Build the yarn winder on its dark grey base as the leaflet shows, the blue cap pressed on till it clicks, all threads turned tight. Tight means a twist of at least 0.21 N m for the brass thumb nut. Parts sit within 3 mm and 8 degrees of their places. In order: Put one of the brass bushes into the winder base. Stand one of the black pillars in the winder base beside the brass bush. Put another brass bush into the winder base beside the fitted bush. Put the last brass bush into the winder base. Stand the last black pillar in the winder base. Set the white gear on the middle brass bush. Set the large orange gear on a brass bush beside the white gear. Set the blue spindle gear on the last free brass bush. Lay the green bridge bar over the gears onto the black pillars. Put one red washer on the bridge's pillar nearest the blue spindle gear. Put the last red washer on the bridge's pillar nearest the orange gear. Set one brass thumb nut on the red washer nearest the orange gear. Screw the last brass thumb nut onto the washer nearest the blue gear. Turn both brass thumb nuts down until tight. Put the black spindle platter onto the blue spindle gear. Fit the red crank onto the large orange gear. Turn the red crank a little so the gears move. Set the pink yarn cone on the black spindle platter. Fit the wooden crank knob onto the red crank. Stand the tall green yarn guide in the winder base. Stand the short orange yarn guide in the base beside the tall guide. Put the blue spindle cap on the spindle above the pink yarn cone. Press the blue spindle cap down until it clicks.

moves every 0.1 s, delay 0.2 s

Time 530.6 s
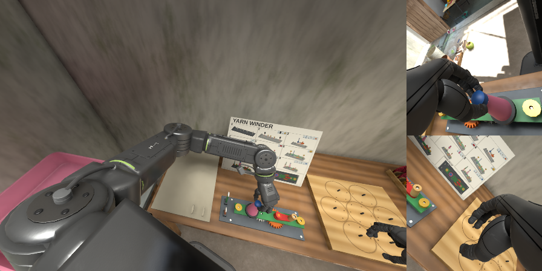C546 R623622261500600500507500600034t512516604i520562605m505562605r491534555l482533550e614545172 L552638294496600501470498595018t513478605i520447605m505448605r492465547l482465543e477584327

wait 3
Lt502489497m500503499r500499500
Lt501495499i499503499m500502499
Lt500501500i500499500m500499500r500501500
Lr500501500
Lt500501500i500498500m500498500
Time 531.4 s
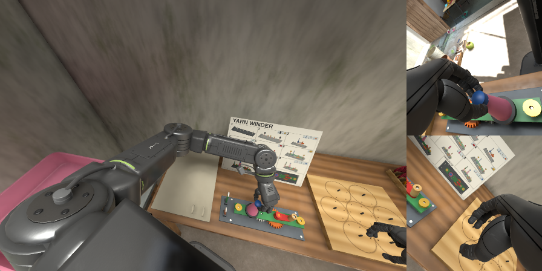C546 R623622261500600500507500600034t512516604i520562605m505562605r491534555l482533550e614545172 L552638294496600501470498595019t513478605i520447606m505448605r492464547l482464543e477584327

Lt500502500i500498500m500498500
Lt500503500i500497500m500497500
Lt500502500
Lt500499500i500498500m500498500r500501502l500500502
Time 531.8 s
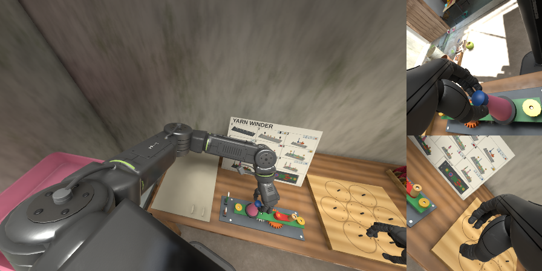C546 R623622261500600500507500600034t512516604i520562605m505562605r491534555l482533550e614545171 L552638294496600501470498595026t513482605i520443606m505444605r492465547l482464543e477584327

L498494499m500498500r500501505l501502504
L497486499t500497500i500502500m500500501r500501508l501503507e500490504
L497484499t500493500i500506500m500504501e501487505
Lm500505500
Lt500494500i500506500m500506500
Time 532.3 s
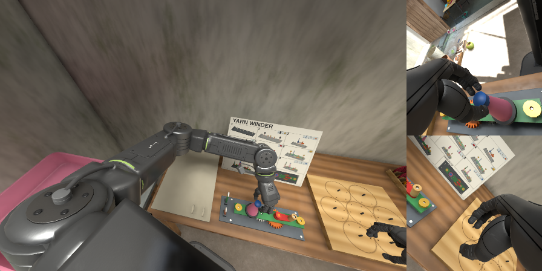C546 R623622261500600500507500600034t512516604i520562605m505562605r491534555l482533550e614545172 L552636293496600501470498595022t513478605i520445606m505444606r492467555l482467549e477582328

Lt500495500i500505500m500505500
Lt500493498i499504499m500504499r500500499l500500499
Lt500499500i500502500m500502500r500499500l500499500
L499501500t500499500m500501500r500499500
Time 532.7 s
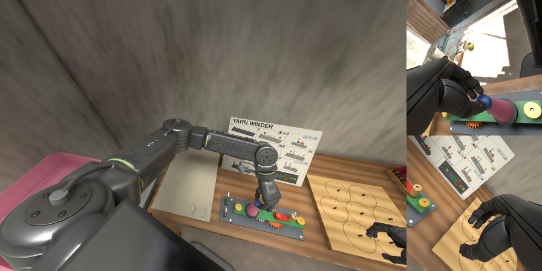C546 R623622261500600500507500600034t512516604i520562605m505562605r491534555l482533550e614545172 L552635293496600501470498595007t513471605i520451606m505450606r492466556l482467550e477581328

L499503500r500500501
L499504500
L499505499l500501500
L498506499
